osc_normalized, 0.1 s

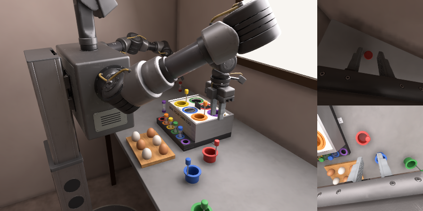R 419 -300 1046, 0 0 -100, -9 -100 0, 33. L 793 461 908, 53 6 -85, 11 -99 0, 36. Base. Camera -162 -864 1459, 45 78 -43, 86 -51 -2

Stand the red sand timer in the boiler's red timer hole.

[0.000, 0.000, 0.000, 0.000, 0.000, 0.000, 0.40, -0.004, -0.002, -0.074, 0.000, 0.000, 0.000, 0.35, 0.000, 0.000, 0.000]
